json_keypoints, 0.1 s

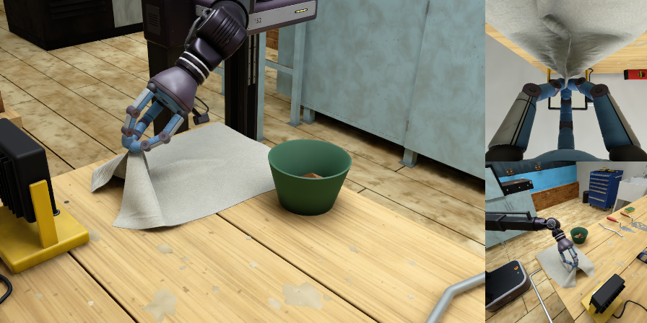R 602 -788 951, -3 -78 -62, 85 -35 39, 0, tips 0 -8 146, 6 5 146, -5 3 147. Camera 1331 -1200 1369, -64 59 -49, 67 74 1
{"arm": {"points": [606.3, -693.7, 1025.3, 593.7, -784.2, 947.0, 610.7, -791.2, 954.8], "thumb": [0.0, -7.5, 146.0], "index": [6.2, 5.2, 146.0], "middle": [-4.6, 2.6, 147.1]}}

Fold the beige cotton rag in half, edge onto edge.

{"arm": {"points": [607.3, -635.8, 1036.5, 594.6, -734.0, 968.0, 611.6, -740.1, 976.5], "thumb": [0.0, 2.7, 140.8], "index": [-5.9, -3.7, 137.9], "middle": [9.6, -5.3, 137.1]}}
